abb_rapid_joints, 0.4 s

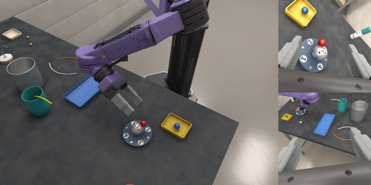R joints 142 66 77 136 111 42 -4, 373 -30 365, 37 82 -44, 91 -41 2, 94. L joints 130 60 27 94 13 149 118, 401 570 107, -49 71 -50, 51 70 50, 84. Torso joints 659. Camera 507 974 636, -20 -64 -75, -95 30 -1
T_ROB_R: MoveAbsJ [141.8,66.2,77.2,135.5,110.8,42.1,-3.8], vmax, fine, tool0;
T_ROB_R: g_MoveTo 94.0;
T_ROB_L: MoveAbsJ [129.8,60.4,27.4,93.8,13.0,149.2,118.1], vmax, fine, tool0;
T_ROB_L: g_MoveTo 84.1;
Set_torso [658.6];

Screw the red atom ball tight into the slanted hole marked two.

T_ROB_R: MoveAbsJ [141.9,66.0,77.3,135.4,110.8,42.2,-3.8], vmax, fine, tool0;
T_ROB_L: MoveAbsJ [144.2,48.8,16.4,97.7,27.9,148.6,119.5], vmax, fine, tool0;
T_ROB_L: g_MoveTo 94.0;
